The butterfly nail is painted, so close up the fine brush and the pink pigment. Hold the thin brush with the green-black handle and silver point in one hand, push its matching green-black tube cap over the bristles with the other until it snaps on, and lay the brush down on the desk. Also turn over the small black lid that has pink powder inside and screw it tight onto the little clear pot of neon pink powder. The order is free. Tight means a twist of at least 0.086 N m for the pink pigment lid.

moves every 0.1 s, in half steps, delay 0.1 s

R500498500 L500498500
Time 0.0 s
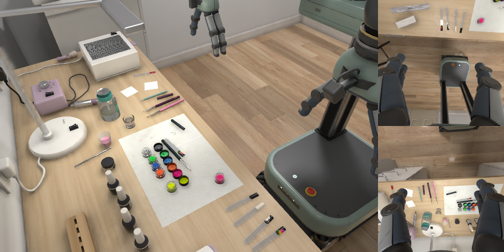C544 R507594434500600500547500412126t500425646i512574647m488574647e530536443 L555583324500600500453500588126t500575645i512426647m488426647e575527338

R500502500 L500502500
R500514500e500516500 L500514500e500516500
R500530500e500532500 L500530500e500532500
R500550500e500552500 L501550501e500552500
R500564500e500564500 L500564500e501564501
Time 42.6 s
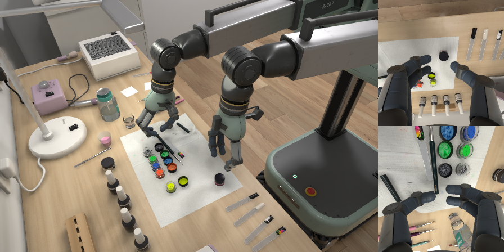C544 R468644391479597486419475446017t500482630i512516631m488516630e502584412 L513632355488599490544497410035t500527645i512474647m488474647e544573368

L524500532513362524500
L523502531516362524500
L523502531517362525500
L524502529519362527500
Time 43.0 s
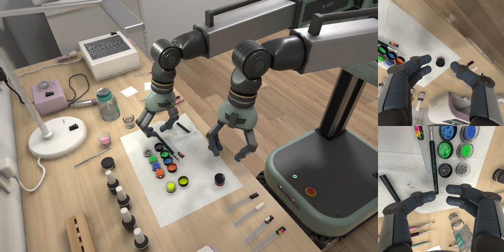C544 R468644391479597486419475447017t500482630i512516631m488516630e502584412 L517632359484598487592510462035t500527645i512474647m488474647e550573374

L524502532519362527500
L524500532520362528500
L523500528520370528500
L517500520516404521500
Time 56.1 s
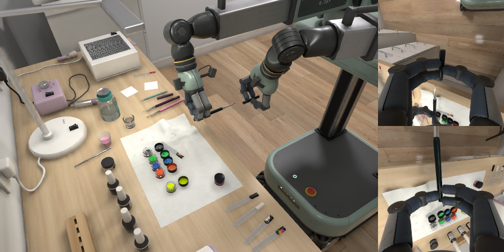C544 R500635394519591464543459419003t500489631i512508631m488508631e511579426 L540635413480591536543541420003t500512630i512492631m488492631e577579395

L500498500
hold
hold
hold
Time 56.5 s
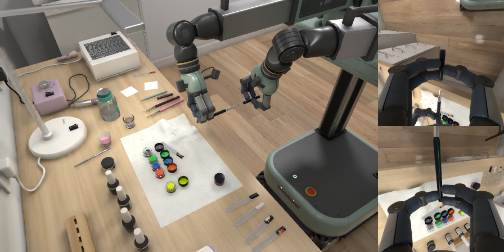C544 R502635392519591464543459419003t500489631i512508631m488508631e513579425 L540635413480591536543541419003t500512630i512492631m488492631e577579395

hold
R499500501
L500500503
R500500503
Rt500517487m500488494
L500498500
R500498500
hold
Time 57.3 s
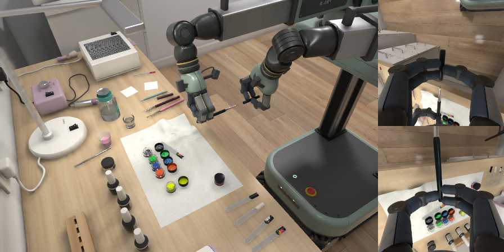C544 R502635392519591464543459419003t500489631i512508631m488508631e513579425 L540635414480591536543541419003t500512630i512492631m488492631e577579395

hold
L493496496
L484494493501498499500
L477494489
L474496486
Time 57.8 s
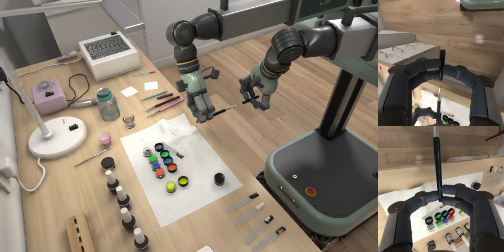C544 R502635392519591464543459419003t500489631i512508631m488508631e512579425 L539635413481591536543541420003t500512630i512492631m488492631e576579395

L473498485
L469498483
L463498481
L459498476
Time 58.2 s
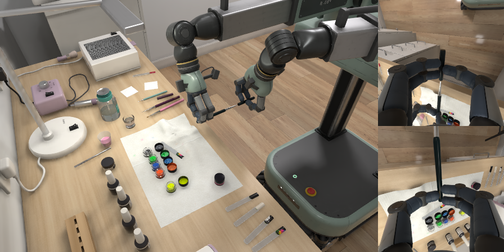C544 R502635392519591464543459419003t500489631i512508631m488508631e512579425 L535634411481591536544541420003t500512630i512492631m488492631e572579393

L457498475
L457498475
L463498481
L472498486
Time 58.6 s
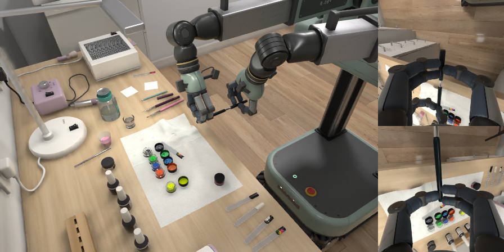C544 R502635392519591464543459419003t500489631i512508631m488508631e512579425 L529634408481591536544541420003t500512630i512492631m488492631e565579390

L480498489
L484498490
hold
L491498494
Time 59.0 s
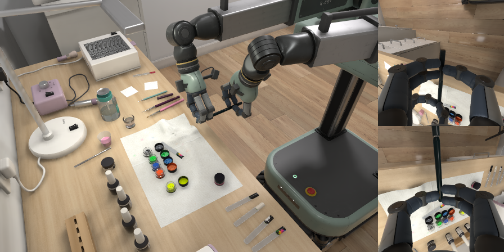C544 R501635392519591464543459419003t500489631i512508631m488508631e512579425 L525634406481591537544541420003t500512630i512492631m488492631e561579388

Rt500517486i500488493m500488493 L493498496499498501500
hold
hold
hold
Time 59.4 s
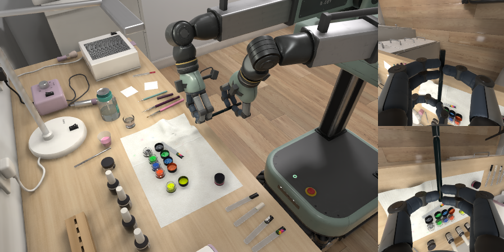C544 R501635392519591464543459419003t500489631i512508631m488508631e512579425 L525635406481591536544541420003t500512630i512492631m488492631e561579388

R501498499
R496498496t500513490i500491495m500491495 Lt500484488i500514491m500513493
Rt500505497i500497499m500497499
R497500497t500499500i500501500m500501500
Rt500497500i500503500m500503500
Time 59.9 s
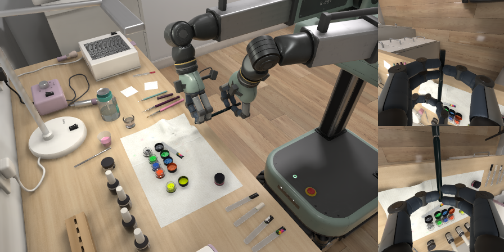C544 R500635392519591464543459419003t500489631i512508631m488508631e511579425 L524634405481591536544541420003t500512630i512492631m488492631e561579388

Rt500494500i500506500m500506500
R500498500i500507500m500507500
Rt500497499
Rm500502499
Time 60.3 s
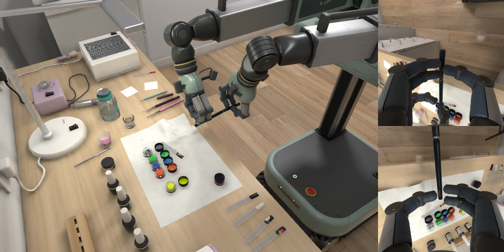C544 R500635391519591464543459419012t500484631i512513631m488513631e511579424 L524634405480591536544541420003t500512630i512492631m488492632e560579388

Ri500501499
hold
R500500500
R501508499
R503516497
R503516497
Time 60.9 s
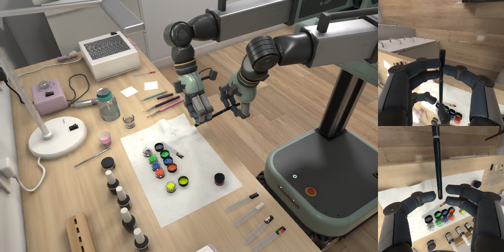C544 R500635391519591464543459419016t500483630i512516630m488515630e511579425 L524634405480591536544541420003t500512630i512492631m488492632e560579388

Rt500505500i500495500m500495500
hold
Rt500505500
R500500500t500504500i500495500m500495500
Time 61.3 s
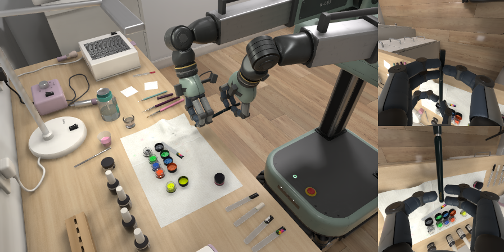C544 R500637391519591464543459419009t500486630i512513630m488512630e511581424 L524634405480591536544541420003t500512630i512492631m488492632e560579388

Rt500503500i500495500m500495500
Rt500498500i500501500m500498500
Rt500502497i500498498m500498498
Rt500503497m500499498
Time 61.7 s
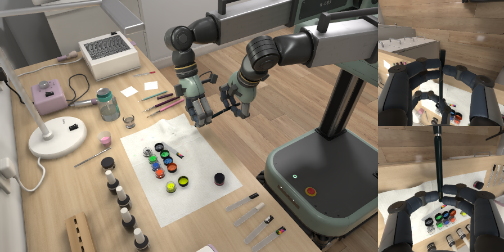C544 R500637391519591464543459419004t500488630i512510631m488509631e511581424 L524634405480591536544541420003t500512630i512492631m488492632e560579388

Rt500505498i500496499m500498499
Ri500497499
Rm500496499
Rt500504498i500496498m500496498
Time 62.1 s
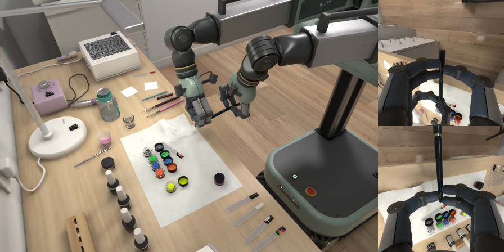C544 R500637391519591464543459419003t500489629i512510630m488509631e511581424 L524634405481591536544541420003t500512630i512492631m488492632e560579388

Rt500505497m500495497
hold
hold
R501492499t500507496i500495497m500494496
R501488499
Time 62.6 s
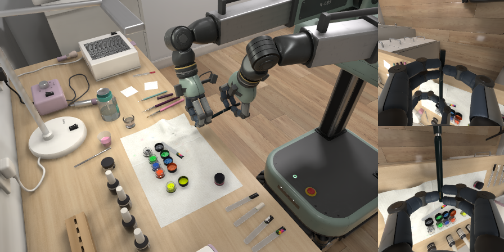C544 R500637391519591464543459419003t500489629i512509630m488509631e511581424 L524634405481591536544541420003t500512630i512492631m488492632e560579388

R501488499 L497498497
Rt500508495i500494497m500493496 L493498496
L491498494
Rt500509494i500493496m500492495 L487498493
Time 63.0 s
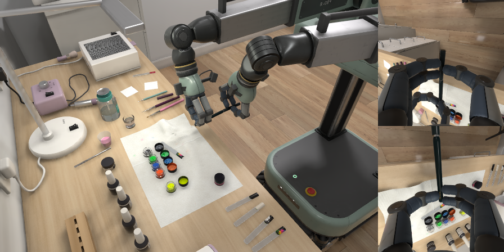C544 R500636391519591464543459419003t500489630i512509630m488509631e511580424 L524634405481591536544541420003t500512630i512492631m488492632e560579388

L487498493
L486498492
Rt500511493i500492496m500490495
hold
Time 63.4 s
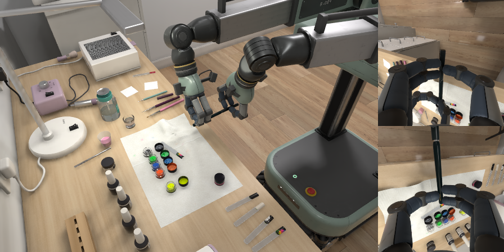C544 R500636391519591464543459419003t500489630i512509630m488509631e511580424 L522634404481591536544541420003t500512630i512492631m488492632e559579387

hold
Rt500512492i500491495m500489493
hold
L497498497
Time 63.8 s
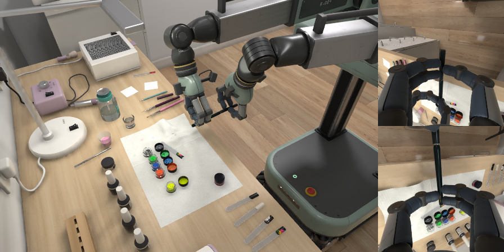C544 R500636391519591464543459419003t500489630i512509630m488509631e511580424 L522634404481591536544541420003t500512630i512492631m488492632e558579387

Rt500513491i500490494m500488492
R500498500
R499498499t500511493i500492496m500490494
R497498497t500504498i500497499m500497498
R499498499t500499500i500501500m500501500
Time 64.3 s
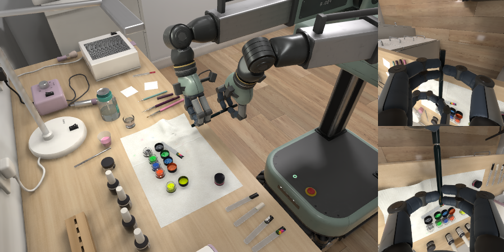C544 R500636391519591464543459419003t500489630i512509631m488509631e510580424 L521634404481591536544541420003t500512630i512492631m488492632e558579387

Rt500497500i500503500m500503500
Rt500494500i500506500m500506500
Ri500506500m500506500
hold
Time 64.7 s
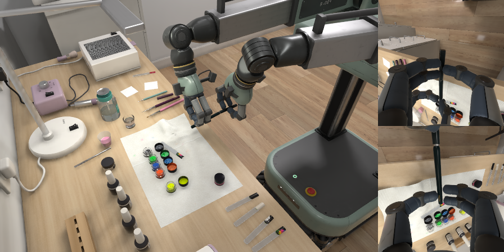C544 R499636390519591464543459419008t500486630i512511631m488511631e510580424 L521634404480591536544541420003t500512630i512492631m488492632e558579387

Rt500499500
R500500500
R500506500504500493500
R500512500508500486500
R500510500510500484500
